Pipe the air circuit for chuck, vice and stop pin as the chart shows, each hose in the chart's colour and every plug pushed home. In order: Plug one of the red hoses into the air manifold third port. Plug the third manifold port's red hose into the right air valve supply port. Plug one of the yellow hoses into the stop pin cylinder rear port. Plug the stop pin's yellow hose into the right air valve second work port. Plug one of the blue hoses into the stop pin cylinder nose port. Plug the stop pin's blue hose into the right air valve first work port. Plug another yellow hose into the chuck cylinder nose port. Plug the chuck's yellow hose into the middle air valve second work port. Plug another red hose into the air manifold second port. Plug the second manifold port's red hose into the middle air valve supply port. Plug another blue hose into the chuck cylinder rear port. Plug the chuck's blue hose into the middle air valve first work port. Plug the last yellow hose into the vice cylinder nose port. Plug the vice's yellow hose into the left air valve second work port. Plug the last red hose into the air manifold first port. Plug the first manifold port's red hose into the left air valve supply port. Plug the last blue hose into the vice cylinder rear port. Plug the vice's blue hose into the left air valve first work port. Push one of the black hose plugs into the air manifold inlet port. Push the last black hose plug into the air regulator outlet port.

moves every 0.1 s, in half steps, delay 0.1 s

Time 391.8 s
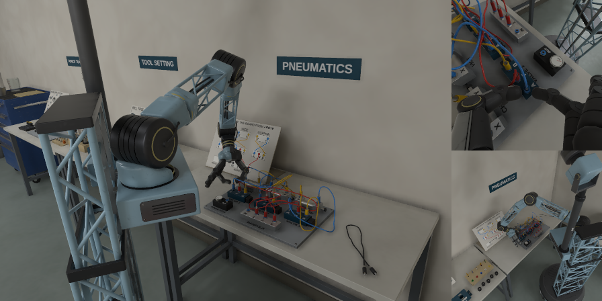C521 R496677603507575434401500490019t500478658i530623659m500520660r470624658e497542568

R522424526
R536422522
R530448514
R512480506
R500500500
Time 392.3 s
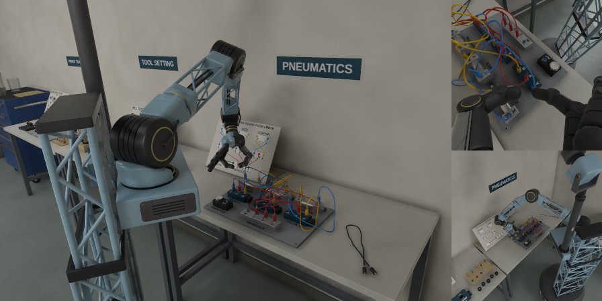C521 R502661609507575434401500490018t500478658i530625657m500520660r470624657e498535566

hold
hold
hold
R526472502t500499500m500501500
R554444500
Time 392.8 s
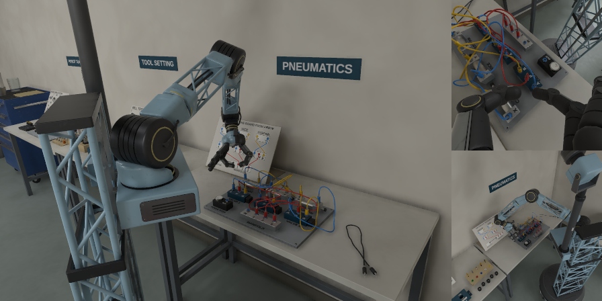C521 R502661609507575434401500489018t500478658i530625657m500520660r470624657e498534566

R576432478
R576444448500498500500
R574462424
R572476410
R572488404
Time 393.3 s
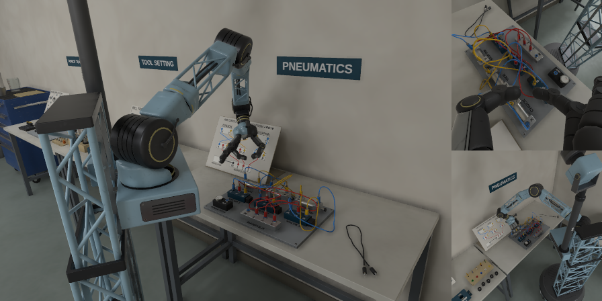C521 R519648598508575434401500488020t500477657i530625657m500521660r470624657e506520554

R572494404498498500500
R570496404
R570496404500498500500
R572496404
R570498404500498500500
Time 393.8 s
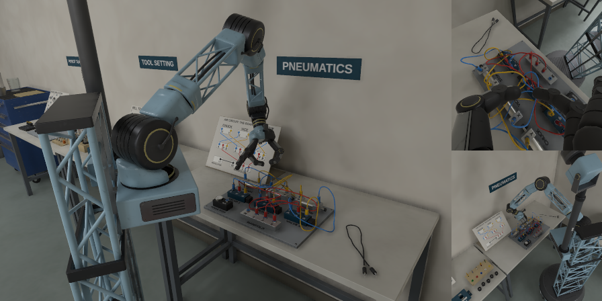C521 R537647574509575434401500487020t500477657i530625657m500521660r470624657e515510540

R570498404
R570498404498498502500e536478442
R572498404
R572500402498498504500
R570502404
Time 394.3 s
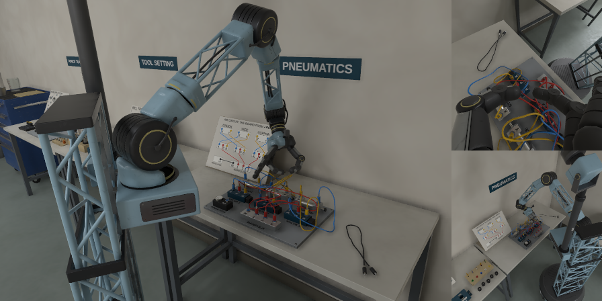C521 R555647549509575434401499486020t500477657i530625657m500521660r470624657e524505526

R572500404498498504500
R572502404500498504500
R572504404500498504500
R570506404498498504500
R570508406498498504500
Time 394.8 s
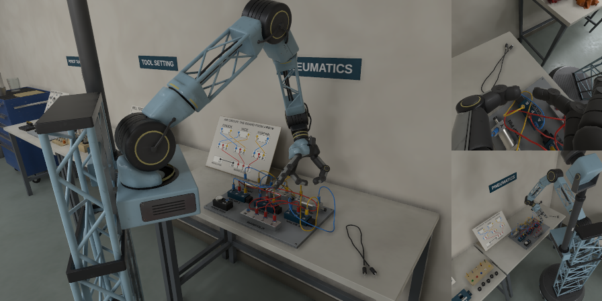C521 R573648525507574434401495484020t500477657i530625657m500521660r470624657e531503512

R570512404498498504500
R570514404498498504500
R570520406498498504500
R570526408
R564542412500498504500e542536456
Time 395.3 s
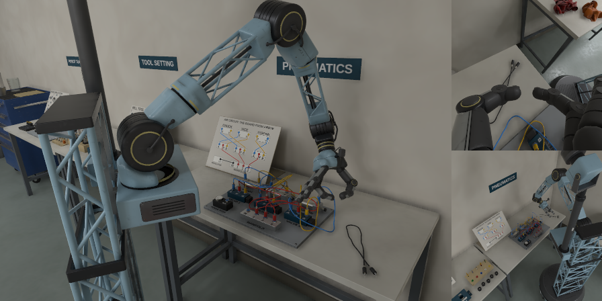C521 R590652501505574432402490483020t500477657i530625657m500521660r470624657e540507500

R558558420498498504500e544550462
R548580438498498504500
R534598456498498502500
R522602472500496502500
R514592482
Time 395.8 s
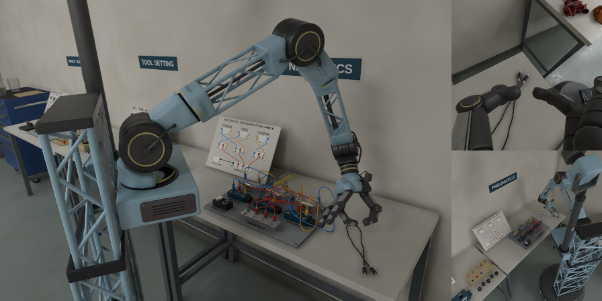C521 R603670484502573431403486482020t500477657i530625657m500521660r470624657e551524495

R506558492500498500500
hold
hold
hold
R500500498
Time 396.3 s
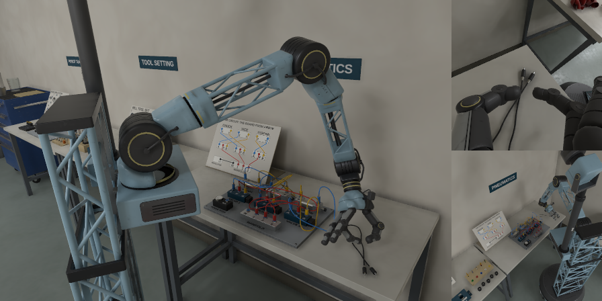C521 R604680483503573431403486481020t500477657i530625657m500521660r470624657e553530496

hold
R500502496
R504512482500502500500
R508524466498506500500
R510532454498508500500
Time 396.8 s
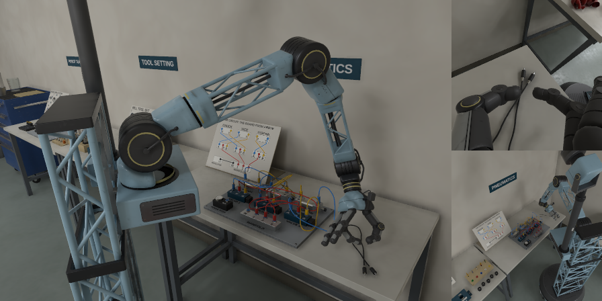C521 R604682480502573431403486482020t500477657i530625657m500521660r470624657e554532495

R510534452498508500500
R510532454500508500500
R508532456500508500500
R506534472
R502534490
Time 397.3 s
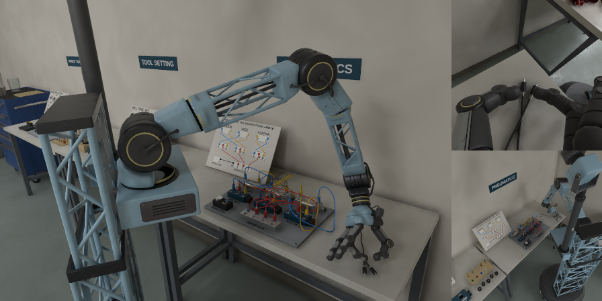C521 R607690469497572430402485490020t500477657i530625657m500521660r470624657e558540490

R500528500
R500520500
R500512500
R500510502
R500510502m500501502
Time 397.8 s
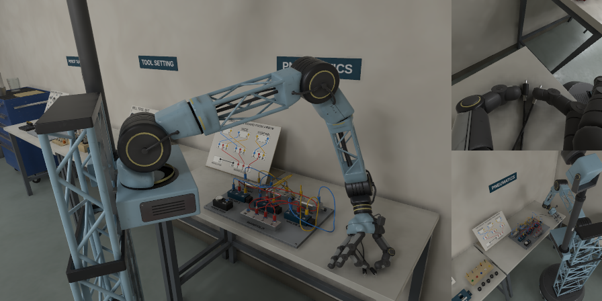C521 R607695468497572430402485490020t500477657i530625657m500521659r470624657e559544491

hold
Rm500500503
hold
hold
Rt500501500m500500502
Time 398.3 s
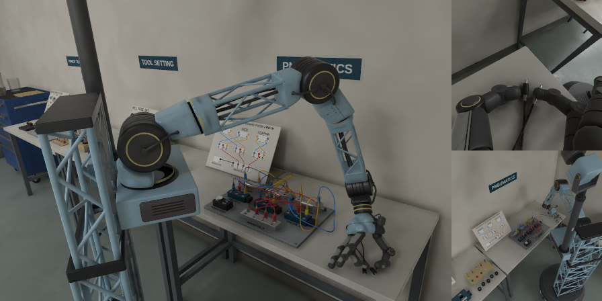C521 R607695468496572430402485489021t500477657i530625657m500521659r470624657e559544491

Rt500505500m500497501
Rm500496501
hold
Rt500503500m500496501
Rt500503501m500497502
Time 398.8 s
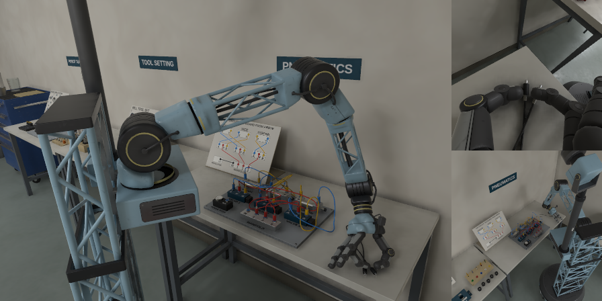C521 R607696468496572431402485489012t500482658i530625657m500517659r470624657e559545491

Rt500503500m500496501
Rt500503500m500496501
Rt500504500m500495500
Rt500504500m500495500
Rt500501498i500499501m500497498r500500501
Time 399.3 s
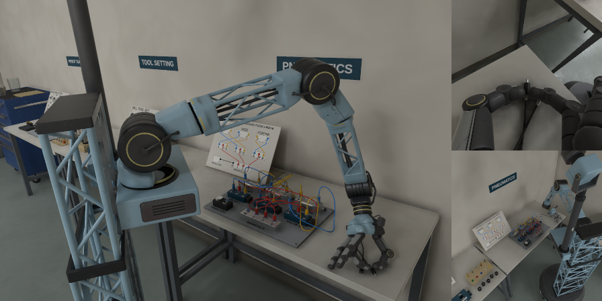C521 R607696468497572431402485489005t500485659i530625657m500513661r470624657e559545491

Rt500506495i500494505m500488492r500496504
Rt500512491i500493506m500479486r500493506
Rt500514491i500493506m500477485r500493506
Rt500515490i500492506m500477485r500492506
R500496500i500492506r500492506
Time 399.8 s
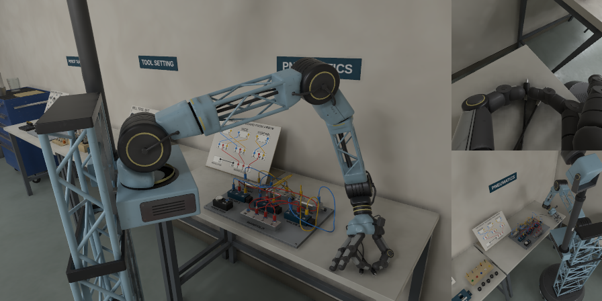C521 R607696468497572431402485489005t500484658i530617663m500512660r470618663e559545491

R500490500i500492506r500492506
R500480500i500492505r500492505
R500472500t500515491i500492505m500478487r500492505
R500464500t500511493i500492505m500483491r500492505e494470494
R500456500t500508495i500492505m500489494r500492505e494466490
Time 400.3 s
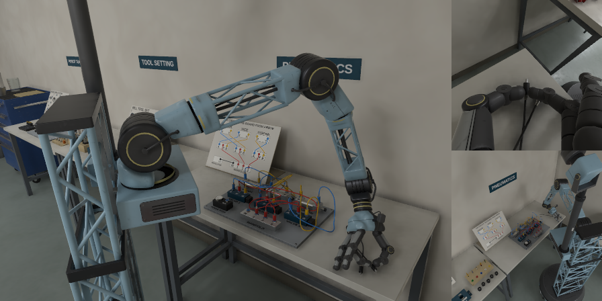C521 R607691468497572431402485489004t500485659i530605671m500512660r470607670e558540490

R500444498i500492504m500489494r500492505e490456488
R500440498i500496502r500493504e488454490
R500456500e490466494
Ri500498501r500498501e496486498
hold
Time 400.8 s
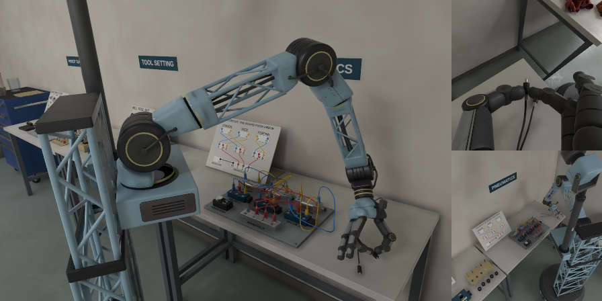C521 R607680468497572431402486489004t500485658i530598675m500512660r470598676e555531488

hold
R500500500498500500500
hold
R500500500
R496482500504500498500e496476478
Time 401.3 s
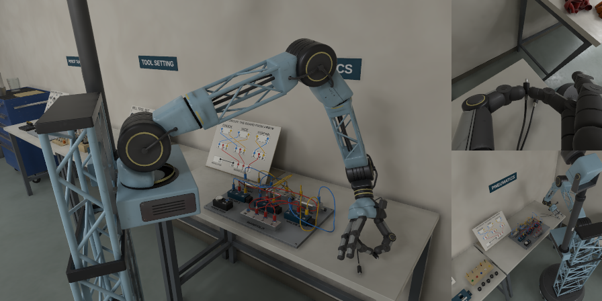C521 R607680468497571430402485489005t500485658i530596676m500513660r470598676e556531489

R492446504514498492500e482430458
R486414506522494488500e462388450
R480402510526494486500t500509494m500486491
R476406516526494486500t500511493m500483489
R466412526526492488500t500513492m500481488
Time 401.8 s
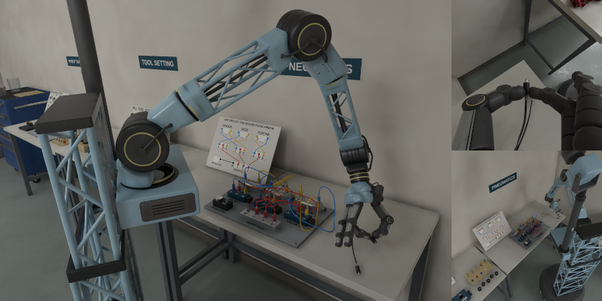C521 R603661471508582443401498484005t500485658i530596676m500513660r470598676e546507479

R452416538528488488500i500499500r500499500
R436430550530488490500t500509494i500497501m500486492r500497501
R424446562530486494500
R418464568530484498500t500511493m500483490r500498501
R416472572530484498500t500512492m500481488r500498500
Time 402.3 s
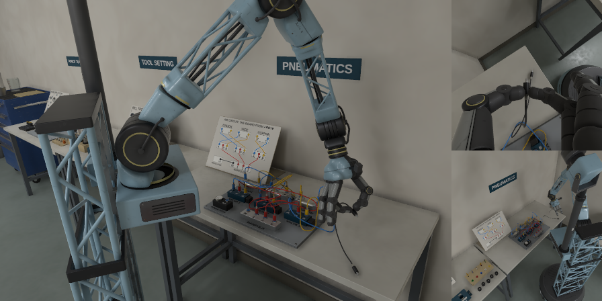C521 R588646485521592466404512473005t500485658i530594677m500513661r470595676e526482474

R414480572530486500500t500514491m500479486r500499500
R414486574530484502500t500515490i500501499m500477484
R414492574532486504500
R414494574532486504500e462470486
R414496574532486506500
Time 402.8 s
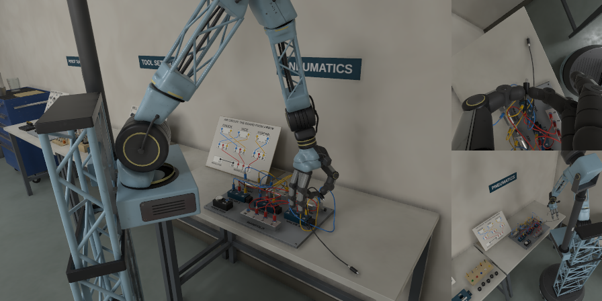C521 R567642504524597493408520465005t500485659i530594676m500513660r470594677e513471473

R414500574532486506500
R430502562526490506500
R448504546520492506500
R466502532514494506500
R470504524512496506500
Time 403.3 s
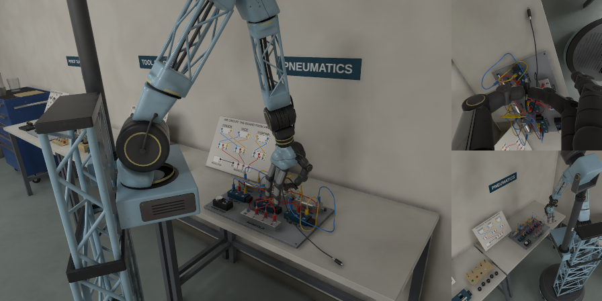C521 R551642518520597514411524462005t500485659i530595676m500513660r470594677e507468476

R468504526512496506500t500514491i500499501m500479487
R460504536514494506500t500510494i500496502m500485491r500497501
R442506550520492508500t500507495m500489494e476496556
R424508564526490512500i500499500r500499501e482502556
R418510574528490514500t500509494i500501499m500487492r500501500e500510538
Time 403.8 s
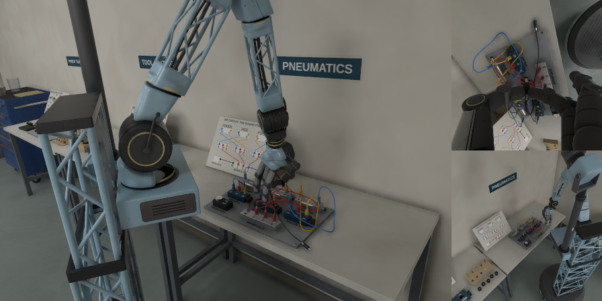C521 R538643530513595529411524461005t500485658i530591678m500513661r470592677e503467485

R418514574528490516500t500510493i500503499m500484490r500502499e522518524
R420518572528490518500t500512492m500482488e538528520
R420528572526490522500t500513491m500480487r500502499e556542524
R424544566524492526500t500515490m500478485e576562526
R438562556522496528500m500476484e590582536
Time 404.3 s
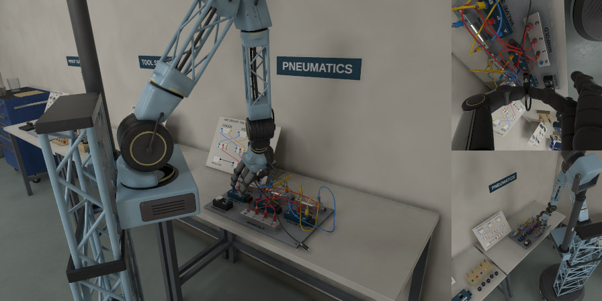C521 R518648548495587550411519459005t500485658i530595677m500513660r470594676e513475492

R456576540520502528500e588596554
R470584526516506528500e578604570
R482586516512506526500e574606558
R488584510506506522500
R494572504502504514500
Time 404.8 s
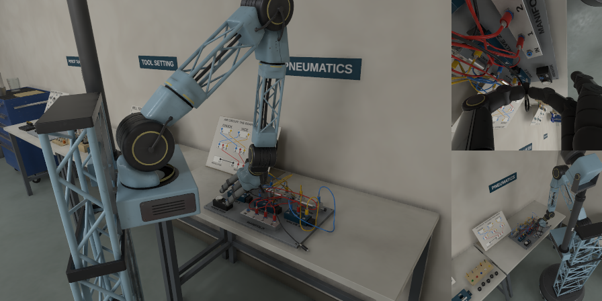C521 R510668556479577560407503464005t500485659i530594677m500512660r470595676e532500505

R498556502
R498534500500500502500t500516490m500475484
R500514500t500514491i500499500m500479486r500499501
Rt500511494i500497501m500484491r500496502
Rt500509495m500487493r500497501
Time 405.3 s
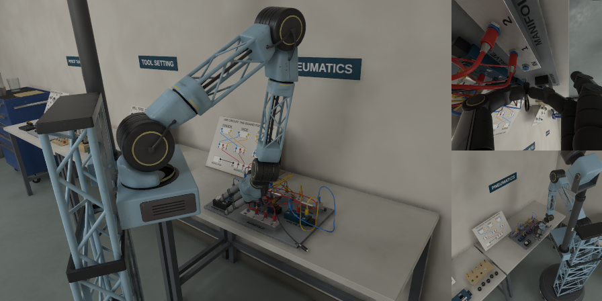C521 R510676556477576560407500464005t500484659i530593677m500512661r470594677e538509507

Ri500499500r500499500
R500502500i500501500
R502510498
R504516496
R504520496i500501499r500502499
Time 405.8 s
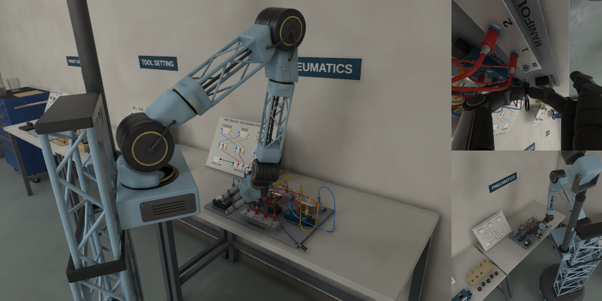C521 R510678556477576560407500464004t500485659i530594677m500512661r470593677e538510508

R504518496
R502514498
R500512500
R498510500
R500510498
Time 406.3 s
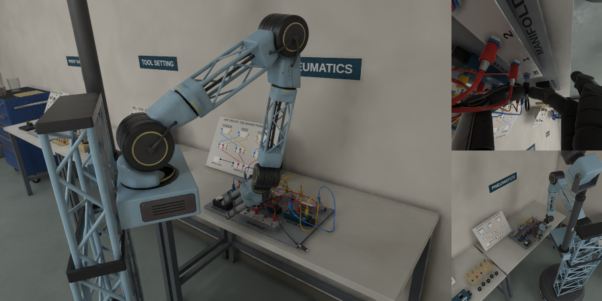C521 R511682555477576560407500464005t500485659i530594676m500512661r470594676e540514509

R502506496t500510494m500485491
R502506492t500512493m500482489
R502504492t500513492m500480488
R502506492t500515491m500478486
R502508496t500516490m500476484
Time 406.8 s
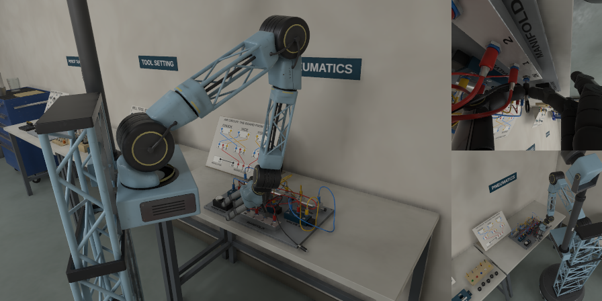C521 R511683554477576560407500464005t500485659i530594676m500512661r470594676e541515508

R500510498t500517489m500475483
R500514500
R500516500
R500518500
R500516500
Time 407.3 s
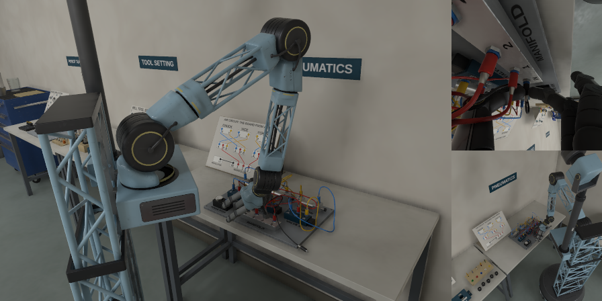C521 R512684554477576561407500464005t500485659i530594676m500513661r470594676e542517509

hold
hold
hold
hold
hold
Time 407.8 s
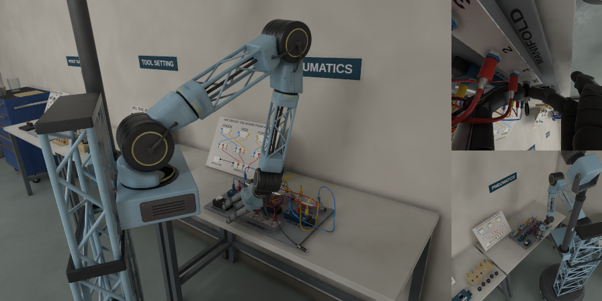C521 R512685554477576560407500464005t500485659i530594676m500513661r470594676e542518509

R498510502
R498512502
hold
hold
R498506500
